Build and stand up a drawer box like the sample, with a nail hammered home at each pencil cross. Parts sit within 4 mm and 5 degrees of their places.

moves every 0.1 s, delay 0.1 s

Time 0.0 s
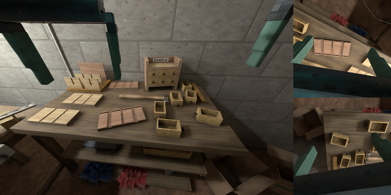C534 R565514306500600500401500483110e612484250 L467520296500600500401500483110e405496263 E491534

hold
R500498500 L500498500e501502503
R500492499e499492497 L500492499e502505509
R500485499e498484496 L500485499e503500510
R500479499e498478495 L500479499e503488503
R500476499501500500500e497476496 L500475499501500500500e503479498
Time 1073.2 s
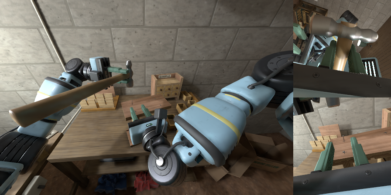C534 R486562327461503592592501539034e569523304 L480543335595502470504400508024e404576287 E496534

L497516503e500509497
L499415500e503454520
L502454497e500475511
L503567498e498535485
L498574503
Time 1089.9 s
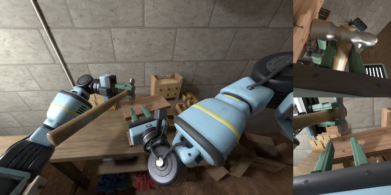C534 R487562327461503592592501539034e570523303 L482556337595497470500400509025e407582285 E496535

L502466499
hold
L499499500
hold
hold
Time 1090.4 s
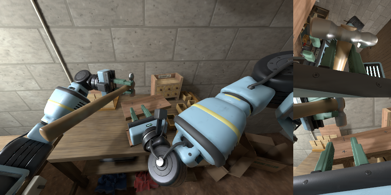C534 R487562327461503592592501539034e570523303 L482548338596501470504401511024e407577287 E496535

hold
L501498499
hold
hold
L497464495e496483505
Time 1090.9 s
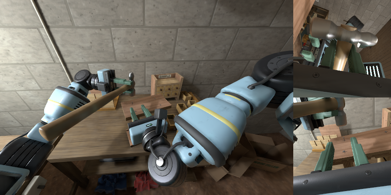C534 R487562327461503592592501539034e570523303 L482547337596501470504401511024e407577287 E496535

L495445491500500499500e494474507
L496508493e493508494
L499597500500500499500e497552477
L499559502e500532487
L499441500e501470513
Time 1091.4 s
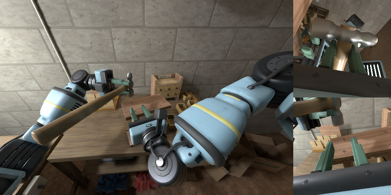C534 R487562327461503592592501539034e570523303 L480557335595498470501400510027e405583283 E496535

L502426498
L502520497
L500590501e499545480
L498512502e498505497
L499416500e500453519
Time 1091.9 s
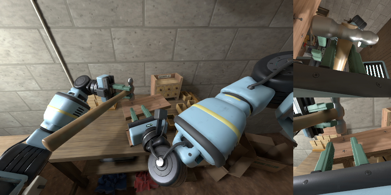C534 R487562327461503592592501539034e570523303 L481556335595497470500400510025e406582284 E496535

L501462498e499478509
L502574499e499537483
L499566503
L498449501e501475511
L501426498
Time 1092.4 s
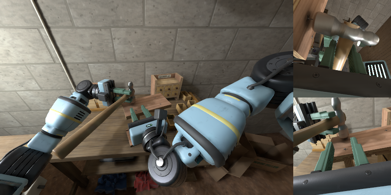C534 R487562327461503592592501539034e570523303 L481553335595499470502401511024e406578286 E496535

L502518496
L500589501e499546480
L498513503e499507497
L499417500e501454520
L502463497e499480508
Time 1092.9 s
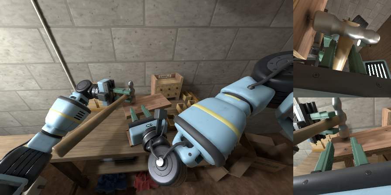C534 R487562327461503592592501539034e570522303 L481547335595499470502401511024e406575287 E496535

L502573498e499537483
L498566503e499536485
L498450501e501475511
L502427499
L503518496
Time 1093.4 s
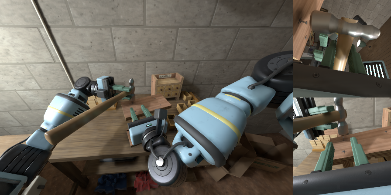C534 R487562327461503592592501539034e570522303 L481539335595499470502401510024e406573287 E496535

L500588501e499546480
L497513503e498507497
L499417500e500454520
L502462497e499480508
L502574498e499537483
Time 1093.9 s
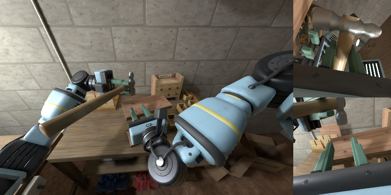C534 R487562327461503592592501539034e570522303 L481536335595500470503400509024e405574287 E496535

L498578503
L498491501
L502463500
L502473498
hold
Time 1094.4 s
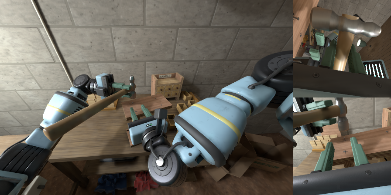C534 R487562327461503592592501539034e569523303 L481548335595500470503401510024e405579285 E496535

hold
hold
hold
L501488499
L500477499501500500500
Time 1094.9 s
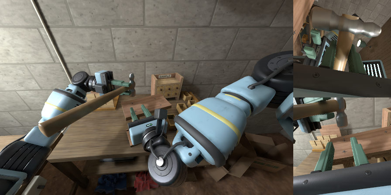C534 R487562327461503592592501539034e569523303 L480548335595500470503401510024e405579286 E496535

L497472497506497501500e492485503
L494474494510494501500e485487498
L490480492514493502500
L489487491516492503500
L489492492516492503500
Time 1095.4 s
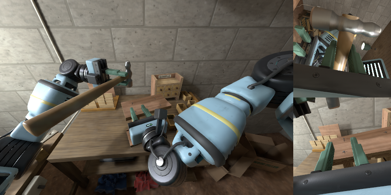C534 R487562327461503592592501539034e569523303 L478536333598507479506400494024e398574285 E496534

L490491492516492502500
L490491492516492502500
L489490492517491502500
L489490492517491503500e480496489
L489490492516492503500e480495489
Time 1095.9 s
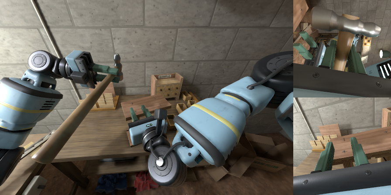C534 R487562327461503592592501539034e569523303 L472531329599516499514407465024e389573279 E496535

L489490492516492502500
L489489492516492502500
L489490492516491503500
L489490492516491503500
L489489492517492502500
